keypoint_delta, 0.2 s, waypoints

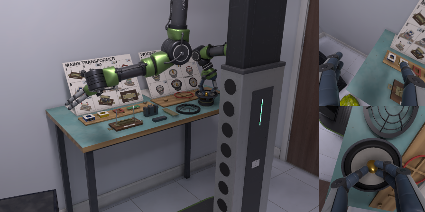R 269 590 1783, -7 100 4, -90 -8 42, 12, tips 0 -15 144, 12 14 146, -12 14 146. L -348 468 1353, -63 61 47, 53 -10 84, 126, tips 0 75 145, 12 -74 147, -12 -74 147. Base. Camera 659, 0 35 94, 100 1 0

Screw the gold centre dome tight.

R494500497489500501526502508t500527486i500480491m500478490 L500500500500500500500500500 B500500500
